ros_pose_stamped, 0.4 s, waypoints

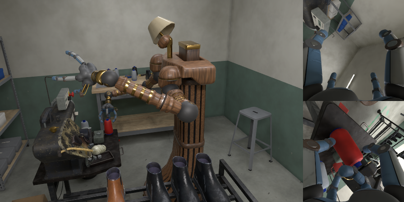R 579 -335 860, 6 74 -67, 6 67 74, 39, tips 0 -85 179, 52 0 179, 0 -26 113, -52 0 179. L 661 439 1524, 75 -66 0, 66 75 -4, 195, tips 0 110 179, 110 0 179, 0 -110 179, -110 0 179. Base. Camera 376 1746 1823, -10 -93 -36, -99 12 -4
right_pose: {position: {x: 0.5788, y: -0.3351, z: 0.8595}, orientation: {x: 0.039, y: 0.912, z: 0.407, w: 0.017}}
right_gripper: {position: 0.0390}
right_thumb: {thumb_x: 0.0000, thumb_y: -0.0846, thumb_z: 0.1787}
right_index: {index_x: 0.0517, index_y: 0.0001, index_z: 0.1794}
right_middle: {middle_x: 0.0000, middle_y: -0.0259, middle_z: 0.1135}
right_ring: {ring_x: -0.0523, ring_y: -0.0004, ring_z: 0.1792}
left_pose: {position: {x: 0.6615, y: 0.4390, z: 1.5245}, orientation: {x: 0.238, y: 0.668, z: -0.264, w: 0.654}}
left_gripper: {position: 0.1954}
left_thumb: {thumb_x: 0.0000, thumb_y: 0.1098, thumb_z: 0.1788}
left_index: {index_x: 0.1098, index_y: 0.0000, index_z: 0.1788}
left_middle: {middle_x: 0.0000, middle_y: -0.1098, middle_z: 0.1788}
left_ring: {ring_x: -0.1098, ring_y: 0.0000, ring_z: 0.1788}
base: {forward: 0.0000, left: 0.0000, turn_left: 0.000}

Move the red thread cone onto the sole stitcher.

right_pose: {position: {x: 0.5789, y: -0.3304, z: 0.8468}, orientation: {x: 0.040, y: 0.912, z: 0.407, w: 0.019}}
right_gripper: {position: 0.0383}
right_thumb: {thumb_x: 0.0000, thumb_y: -0.0846, thumb_z: 0.1782}
right_index: {index_x: 0.0517, index_y: 0.0001, index_z: 0.1793}
right_middle: {middle_x: 0.0000, middle_y: -0.0259, middle_z: 0.1132}
right_ring: {ring_x: -0.0524, ring_y: -0.0003, ring_z: 0.1792}
left_pose: {position: {x: 0.6612, y: 0.4391, z: 1.5244}, orientation: {x: 0.238, y: 0.667, z: -0.264, w: 0.655}}
base: {forward: -0.0001, left: -0.0001, turn_left: -0.001}
